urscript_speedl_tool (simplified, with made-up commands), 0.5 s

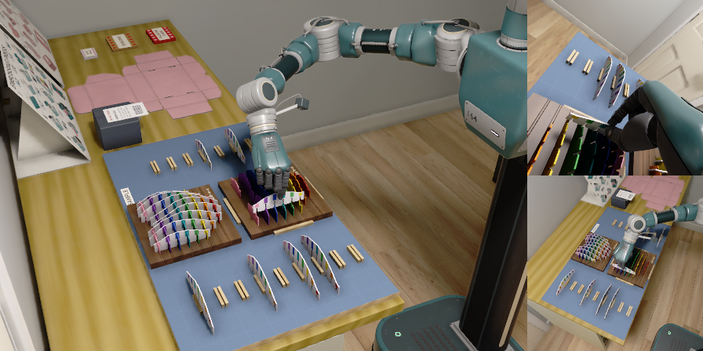R 30 846 1096, 3 100 -9, 28 -9 -96, 0, tips 15 41 124, 16 53 125, 6 45 63, -10 42 56, -22 42 51. Camera 947, 0 59 81, 100 1 0

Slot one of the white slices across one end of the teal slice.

speedl(in_tool([-0.001, -0.002, 0.015, 0.00, 0.00, 0.00]), a=5)
rq_move(254)
set_thumb([0.000, 0.000, 0.000])
set_index([0.000, 0.000, 0.000])
set_middle([0.000, 0.000, 0.000])
set_ring([0.000, 0.000, 0.000])
set_little([0.000, 0.000, 0.000])
